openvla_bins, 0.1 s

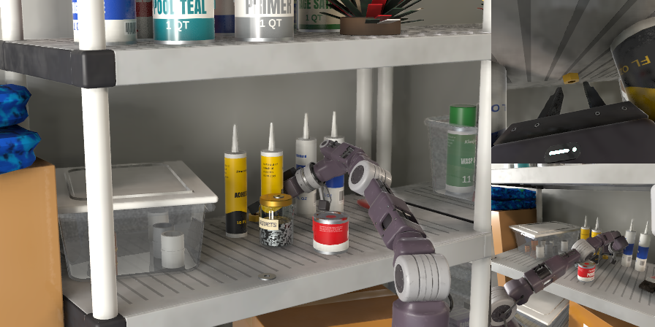R 33 110 2123, -78 44 45, -41 18 -89, 48. Camera 563, -1 -98 -20

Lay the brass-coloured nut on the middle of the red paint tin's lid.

127 133 129 128 128 128 111
